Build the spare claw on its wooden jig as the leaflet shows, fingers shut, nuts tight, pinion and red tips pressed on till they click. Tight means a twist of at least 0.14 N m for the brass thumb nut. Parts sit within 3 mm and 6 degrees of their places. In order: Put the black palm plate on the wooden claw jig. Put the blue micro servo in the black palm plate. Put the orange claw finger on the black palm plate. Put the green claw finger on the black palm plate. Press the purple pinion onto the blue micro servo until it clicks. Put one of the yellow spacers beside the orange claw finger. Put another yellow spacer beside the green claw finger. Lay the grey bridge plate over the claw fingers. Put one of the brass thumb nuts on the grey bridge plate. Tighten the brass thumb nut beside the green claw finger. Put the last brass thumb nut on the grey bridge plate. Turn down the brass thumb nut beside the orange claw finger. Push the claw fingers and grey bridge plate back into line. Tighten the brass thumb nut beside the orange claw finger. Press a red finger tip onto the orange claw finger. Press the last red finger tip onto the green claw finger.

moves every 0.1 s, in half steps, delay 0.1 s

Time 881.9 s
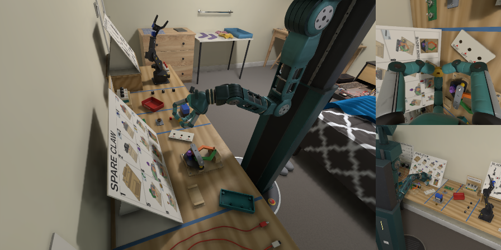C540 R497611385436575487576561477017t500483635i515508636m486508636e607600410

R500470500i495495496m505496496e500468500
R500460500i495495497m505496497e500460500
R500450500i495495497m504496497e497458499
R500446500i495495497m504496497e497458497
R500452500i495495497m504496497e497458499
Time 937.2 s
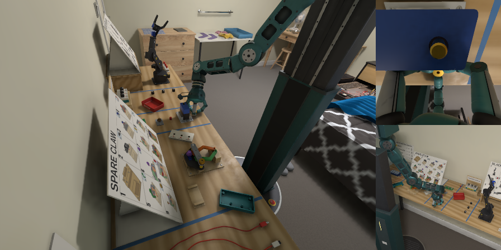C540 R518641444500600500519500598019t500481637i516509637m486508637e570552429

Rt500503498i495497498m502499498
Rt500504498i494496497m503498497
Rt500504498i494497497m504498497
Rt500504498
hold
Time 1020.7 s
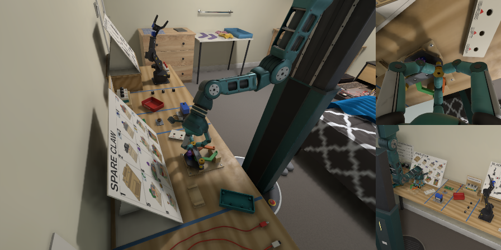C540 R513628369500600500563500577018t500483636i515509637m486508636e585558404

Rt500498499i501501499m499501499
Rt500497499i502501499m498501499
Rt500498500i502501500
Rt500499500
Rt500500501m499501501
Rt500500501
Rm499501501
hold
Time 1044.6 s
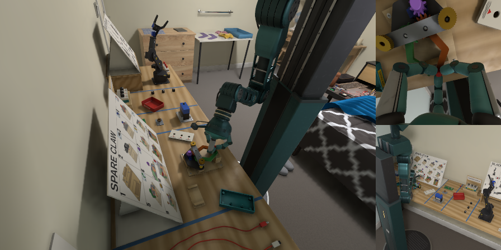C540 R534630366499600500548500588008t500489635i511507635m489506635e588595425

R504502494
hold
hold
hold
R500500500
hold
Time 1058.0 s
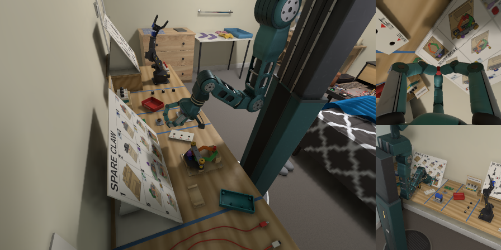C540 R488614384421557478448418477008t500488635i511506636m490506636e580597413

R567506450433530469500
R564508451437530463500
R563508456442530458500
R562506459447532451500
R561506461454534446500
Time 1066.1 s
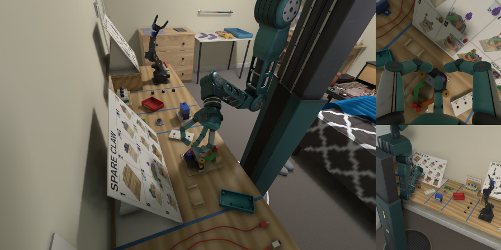C540 R510611349457579457445514582027t500478636i519511636m481511636e579597413

hold
hold
hold
hold
hold
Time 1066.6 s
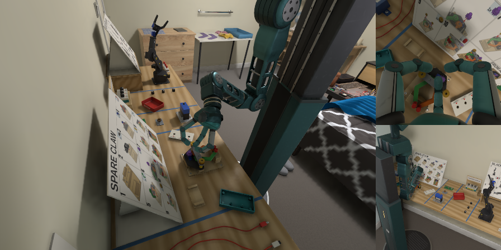C540 R510611349457579457445514582027t500478636i519511636m481511636e579597413

done
